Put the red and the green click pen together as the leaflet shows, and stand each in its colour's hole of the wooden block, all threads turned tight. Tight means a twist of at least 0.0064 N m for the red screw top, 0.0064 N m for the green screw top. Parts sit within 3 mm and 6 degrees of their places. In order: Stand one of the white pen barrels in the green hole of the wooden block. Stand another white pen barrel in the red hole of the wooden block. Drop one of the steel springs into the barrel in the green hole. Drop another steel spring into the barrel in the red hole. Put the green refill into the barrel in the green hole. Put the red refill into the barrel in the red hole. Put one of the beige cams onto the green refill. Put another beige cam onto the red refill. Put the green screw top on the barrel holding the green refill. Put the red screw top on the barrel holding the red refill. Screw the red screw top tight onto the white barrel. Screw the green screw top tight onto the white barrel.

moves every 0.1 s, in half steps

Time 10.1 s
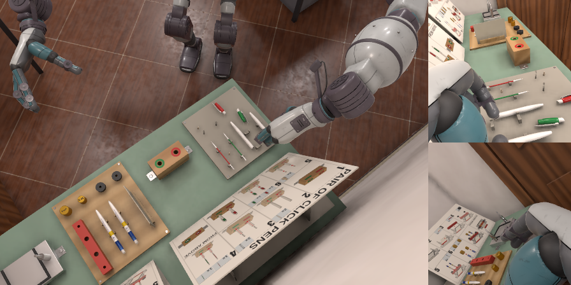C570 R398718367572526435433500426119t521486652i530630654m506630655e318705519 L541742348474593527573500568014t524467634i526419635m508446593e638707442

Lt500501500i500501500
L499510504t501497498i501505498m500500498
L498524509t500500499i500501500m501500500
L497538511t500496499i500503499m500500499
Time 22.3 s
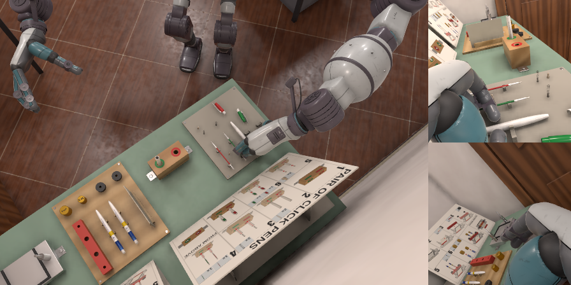C570 R398718367572526435433500426119t521486652i530630654m506630655e318705519 L526757344467592520572511568003t524460632i527425634m509446589e633718438

Lt500497499i500503499m500500496
Lm500500496
Lt500498500i500502500m500500496
Lt500501502i500499502m500500507
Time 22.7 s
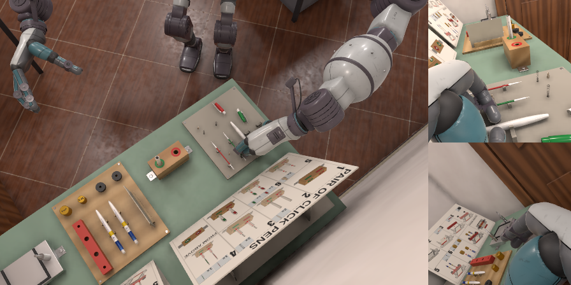C570 R398718367572526435433500426119t521486652i530630654m506630655e318705519 L526757344467592520572511568000t524457632i527428634m509446585e633718438

Lt500498502i500502502
Lt500497501i500503501
Lt500495500i500505500
Lt500495500i501505500
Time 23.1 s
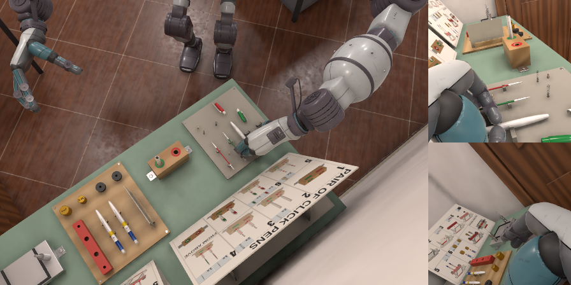C570 R398718367572526435433500426119t521486652i530630654m506630655e318705519 L526757344467592520572511568000t524455633i527430636m509446593e632718438

Lt500500499i500501499
Lt500498499i501503498m500500498
L498498501t501497498i501504497m500501496
L498482501
